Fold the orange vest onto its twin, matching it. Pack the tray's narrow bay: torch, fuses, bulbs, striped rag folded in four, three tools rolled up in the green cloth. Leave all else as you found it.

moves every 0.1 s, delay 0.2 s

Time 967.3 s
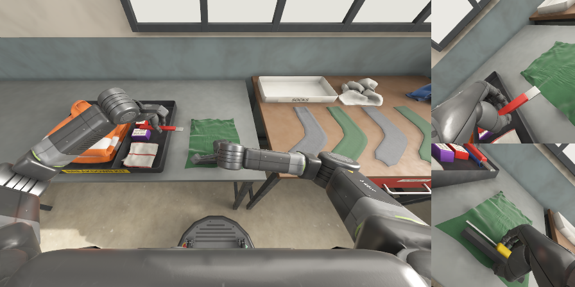C555 R504637326500600500486500599036t516519624i521571626m504570625r488568622l472566610e586598294 L445611348500600500492500400013t515469625i522441625m504441625r488441621l472445609e383583276 E500552

Ri499485496m500493498l501498500
hold
hold
hold
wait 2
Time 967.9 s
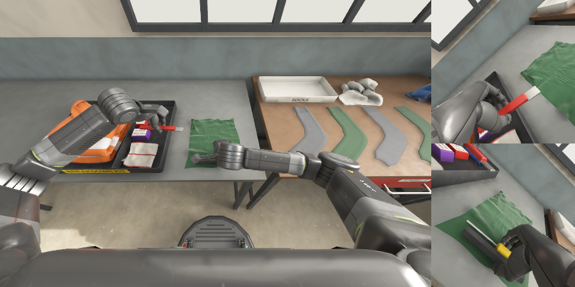C555 R504637327500600500486500599036t516519624i521571626m503569625r488568621l472565610e586598294 L444611348500600500492500400013t515469625i522441625m504441625r488441621l472445609e383583276 E500552

Lt498479493m500509495r501503499
hold
hold
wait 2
R501498499
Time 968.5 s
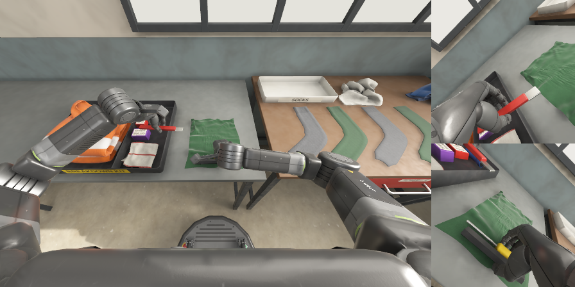C555 R504637327500600500486500599036t516519624i521571626m503569625r488568621l472565610e586598294 L445611348500600500492500400013t515469625i522442625m504442624r489441621l472445609e383583276 E500552

R501497499
R501496500 Lm501508496r500501500
R501495500t501524494
R501495499
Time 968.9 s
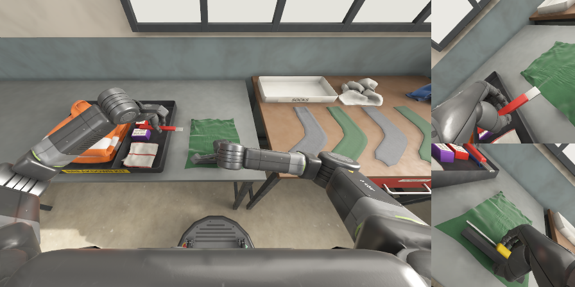C555 R504636327500600500486500599036t516519624i521570626m503569625r488567621l473564610e586597294 L445611348500600500492500400013t515469625i522442625m504442624r489441621l472445609e383583276 E500552

R500495499
Lt499479493r500503499
hold
R501499499
